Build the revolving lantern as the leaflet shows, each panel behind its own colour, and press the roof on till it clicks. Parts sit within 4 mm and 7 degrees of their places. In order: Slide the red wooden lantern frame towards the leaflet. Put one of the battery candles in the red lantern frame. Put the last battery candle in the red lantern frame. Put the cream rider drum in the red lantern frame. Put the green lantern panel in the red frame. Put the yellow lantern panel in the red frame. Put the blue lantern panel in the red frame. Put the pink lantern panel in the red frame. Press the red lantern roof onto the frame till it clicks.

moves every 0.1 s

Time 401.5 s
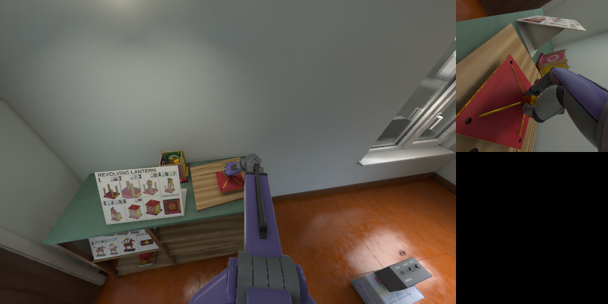C539 R504682416493589546401500485017t515531622i524562623m506564624r492529570l484530561e533633376

hold
Rr500499496l500500498
R500497500
R499486500r500500496l500501498
R497473500
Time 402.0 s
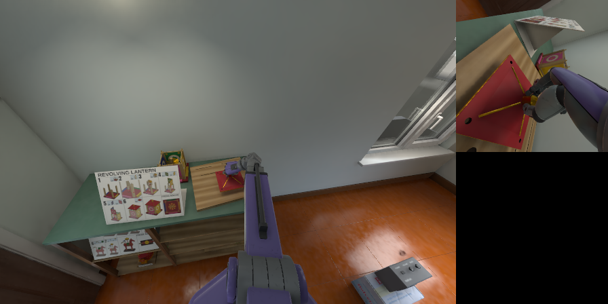C539 R504680416493589546401500485017t515531622i524562623m506564624r492528567l483530558e533630376

R492462501
R486455503500501500500
R477454506t500512496m499491496r500501498
R470458508500501501500t500514496i499495499m499490496
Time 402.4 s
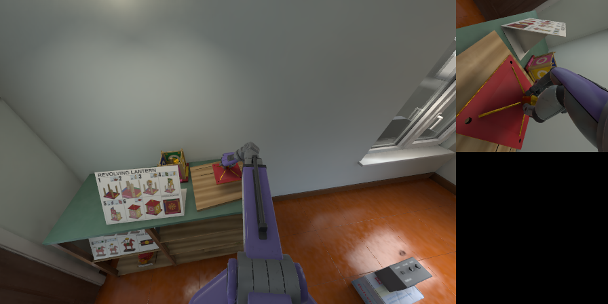C539 R498662417494589546401500486017t515531622i524562623m506564623r492528565l483531556e528616377

R463464509501501501500t501515495i499494499
R458470510501501501500r500500498
R455476511
R453481512500501501500t500515495
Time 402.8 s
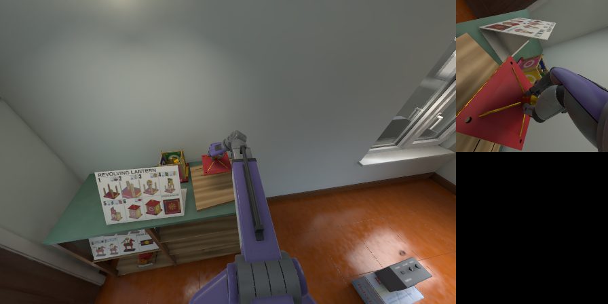C539 R480649422494589546401500487017t515531622i524562623m506564623r492529564l483531556e514605381

R451484513501501501500
R450488512501501501500
R449491512
R450493512501501501500
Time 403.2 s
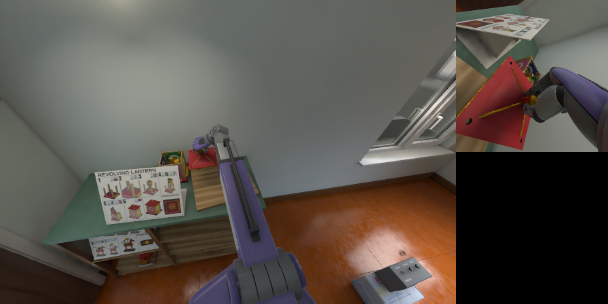C539 R459643427494589546401500489017t515531622i524561623m506564623r492529564l483531556e495601386

R449494513
R450495512501501501500
R450496512
R450496512500501501500
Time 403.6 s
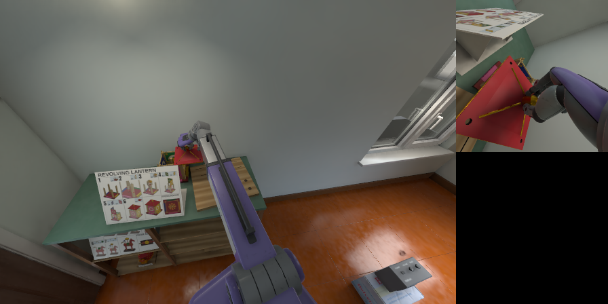C539 R436641432495588547400500490017t515531622i524561623m506564623r492529564l483531556e476599392

R449495513
R451496513501501501500
R453501512
R457507511501501501500
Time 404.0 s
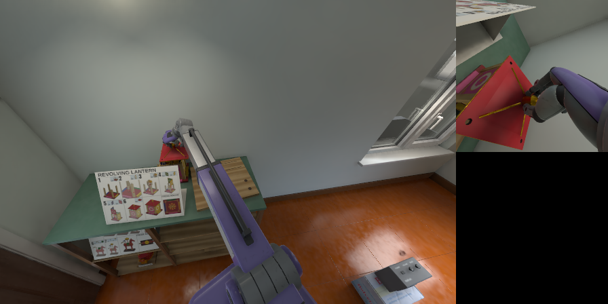C539 R414640437496588547400499492017t515531622i524561623m506564623r492529564l483531556e456598398

R472512507
R487514503
R497510501
R499504500t500510497i500497500m500491497
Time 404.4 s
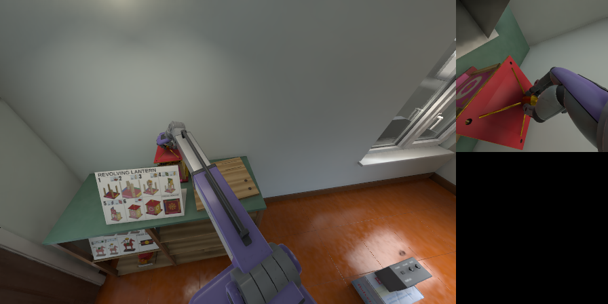C539 R406646439495588547400499492017t515531622i524561623m506564623r492529564l483531556e449602400

R500501500500500501500
R501500500t500511497
Rm500492497
hold
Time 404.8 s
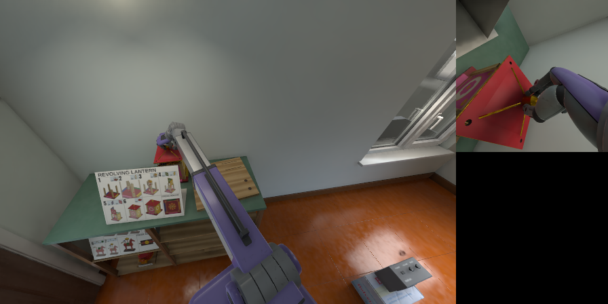C539 R405646439495588547400498493017t515530623i524561623m506564623r492529564l483531556e449603400

R502499499
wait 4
R502498499
hold
hold
hold
R501503500499501499500
